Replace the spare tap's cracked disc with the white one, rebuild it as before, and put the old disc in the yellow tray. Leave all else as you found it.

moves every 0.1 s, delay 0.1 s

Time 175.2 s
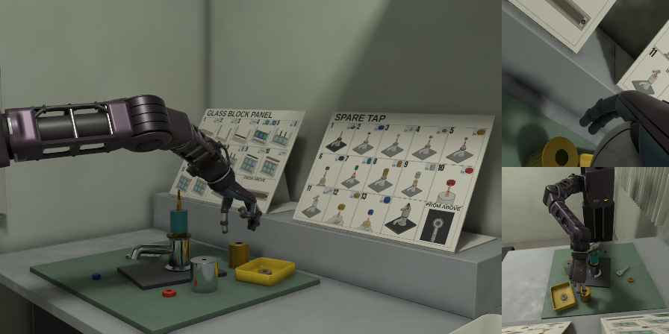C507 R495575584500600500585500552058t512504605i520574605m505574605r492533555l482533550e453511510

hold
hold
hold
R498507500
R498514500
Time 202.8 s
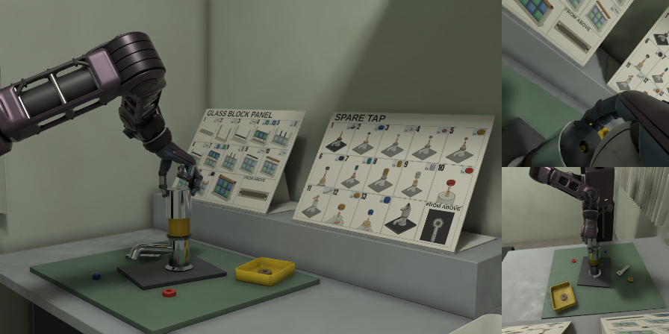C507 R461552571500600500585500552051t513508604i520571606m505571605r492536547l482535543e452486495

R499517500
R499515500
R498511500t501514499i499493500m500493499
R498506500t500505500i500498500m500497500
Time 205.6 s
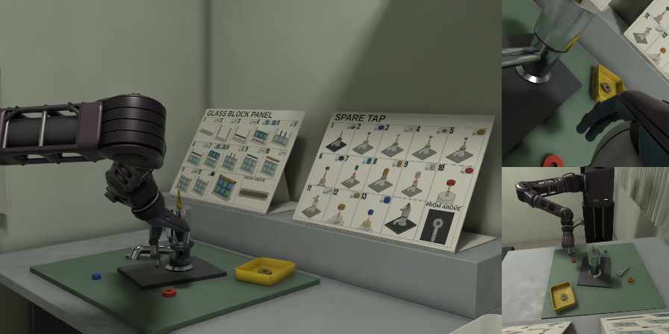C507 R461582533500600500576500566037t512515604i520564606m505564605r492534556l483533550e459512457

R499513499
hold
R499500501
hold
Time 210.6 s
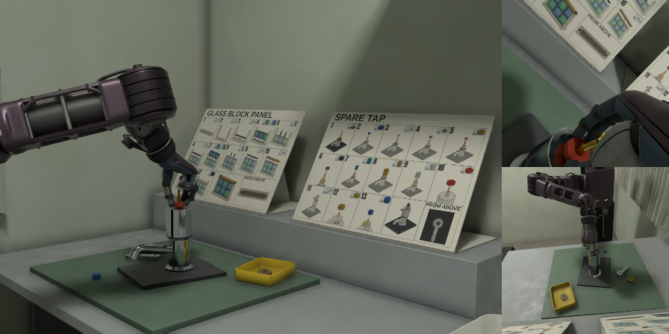C507 R461557571500600500575501566022t512521604i521555605m505555605r491536547l482535543e458499490

Rt500495500i500505500m500505500
Rt500494500i499508500m500507500r500500503l500500502
Rt500497500i499506500m500505500r500499503l500499503
Ri499503500r500499506l500499505
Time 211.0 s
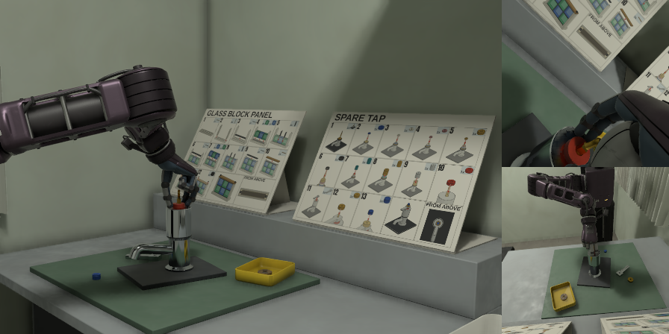C507 R461557571500600500575500566032t512517604i521561605m505561605r492534548l482535543e458499490

R499497500l500499504
R499491500i500499500
R499485500r500500502
R499479500l500500501e497488497
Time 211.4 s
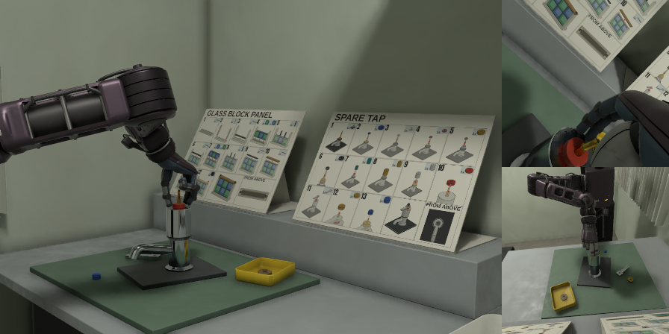C507 R461556571500600500575501566036t512515604i520564605m505563605r492533554l482533548e458499490

R496479503t500496500i500505500m500504500e496487501
R491486511501501500500i500505500r500500501e495491511
R485499520500503500500l501500501
R479514529500505500500
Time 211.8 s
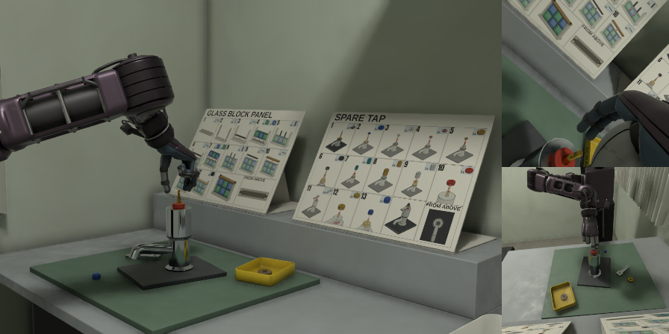C507 R460548573500600500575500566041t512513604i520566605m506566605r492533555l482533549e456494491

R475526535500506499500m500501500
R475534535500506499500e484512547
R476541531500506500500e481511545
R480545525501506500500e482518540
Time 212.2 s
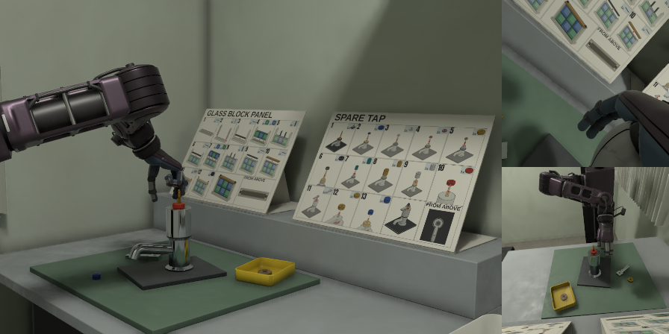C507 R451558586500600500580500560044t512512604i520568605m506568605r492533555l482533550e451498508

R483548521501506500500
R488549516500506500500
R491546511500505499500
R495536505501503499500
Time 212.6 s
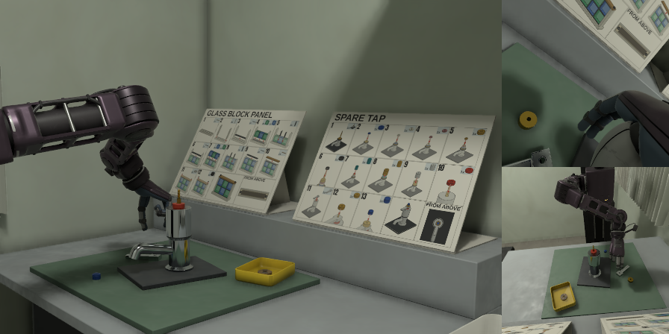C507 R444578595499600499585501552044t512512604i520568605m506568605r492533555l482533550e445508523

R497524501
R499511500
hold
hold
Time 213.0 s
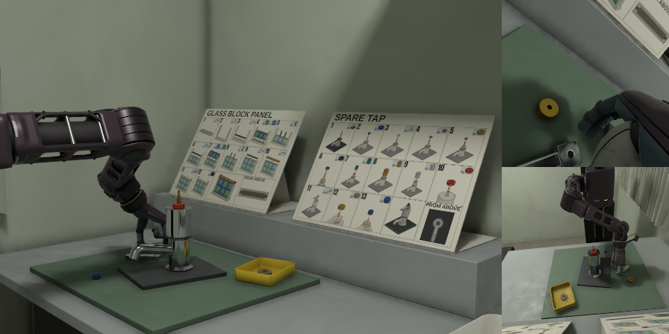C507 R443589597500600500587500550044t512512604i520568605m506568605r492533555l482533550e443517526

hold
R499504499
R498510499500499500500
R498512499
R499511500t500505500i500495500m500495500
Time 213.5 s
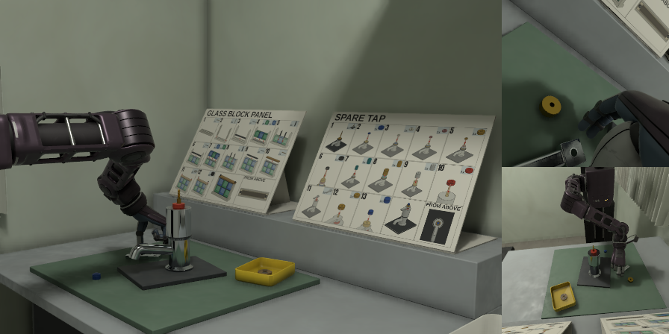C507 R443591597500600500586500550044t512512604i520568605m506568605r492533555l482533550e443518526

R499507500
R499503500t500505500i500495500m500495500
Rt500504500i500495500m500495500
Rt500504500i500495500m500495500
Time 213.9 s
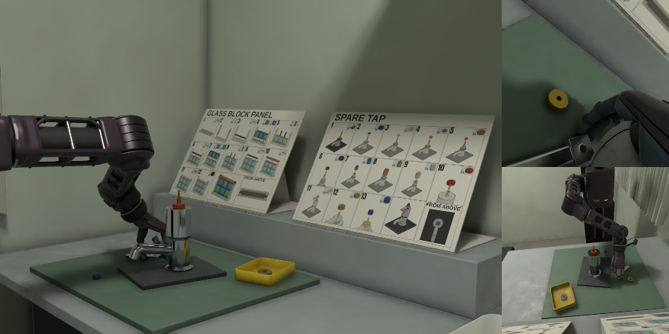C507 R443595597500600500586500551035t512516605i520563605m506563605r492533555l482533550e442520526

Rt500504500i500494500m500495500
Rt500505500i500494500m500495500
Rt500501500i500494500m500501500
Rt501508498i500496499m500497499
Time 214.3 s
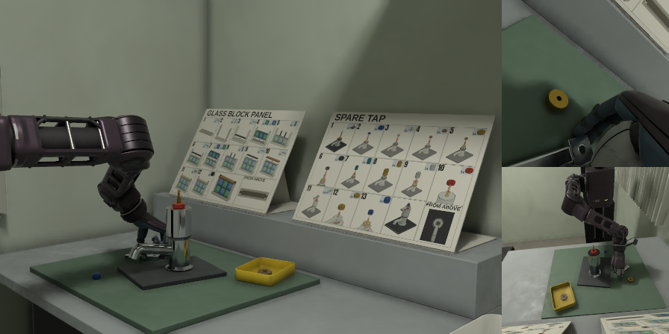C507 R443594597500600500586500551029t512517605i520558606m506558605r492533555l482533550e442520526

Rt502522494i499491497m499491496r500500498l500500498
Rt504532488i498486495m499485494
Rt502525492i498488496m499488495r500500497
Rt502524492i498487496m500486495l500500498
